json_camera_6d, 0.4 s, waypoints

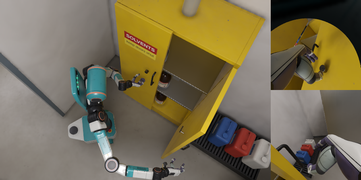R 327 550 1517, 43 -40 81, 84 50 -20, 59, tips 15 11 122, 21 85 123, 4 85 123, -12 85 120, -28 86 105. L 44 -116 1810, 56 -75 34, -50 -64 -59, 43, tips 15 -19 122, 21 -76 123, 4 -76 123, -13 -77 120, -28 -79 107. Camera 2613, 1 -40 -92
{"right": {"position": [0.327, 0.550, 1.517], "rotation": [0.321, -0.771, -0.551, 0.843, 0.497, -0.204], "gripper": 0.059, "thumb": [0.015, 0.011, 0.122], "index": [0.021, 0.085, 0.123], "middle": [0.004, 0.085, 0.123], "ring": [-0.012, 0.085, 0.120], "little": [-0.028, 0.086, 0.105]}, "left": {"position": [0.044, -0.116, 1.810], "rotation": [-0.660, -0.163, 0.733, -0.495, -0.639, -0.588], "gripper": 0.043, "thumb": [0.015, -0.019, 0.122], "index": [0.021, -0.076, 0.123], "middle": [0.004, -0.076, 0.123], "ring": [-0.013, -0.077, 0.120], "little": [-0.028, -0.079, 0.107]}}

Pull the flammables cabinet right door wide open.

{"right": {"position": [0.324, 0.551, 1.517], "rotation": [0.324, -0.767, -0.554, 0.841, 0.502, -0.202], "gripper": 0.060, "thumb": [0.015, 0.010, 0.122], "index": [0.021, 0.085, 0.123], "middle": [0.004, 0.085, 0.123], "ring": [-0.012, 0.085, 0.120], "little": [-0.028, 0.086, 0.105]}, "left": {"position": [0.044, -0.116, 1.810], "rotation": [-0.660, -0.164, 0.733, -0.494, -0.640, -0.588], "gripper": 0.043, "thumb": [0.015, -0.018, 0.122], "index": [0.021, -0.077, 0.122], "middle": [0.004, -0.075, 0.123], "ring": [-0.012, -0.077, 0.120], "little": [-0.028, -0.078, 0.107]}}
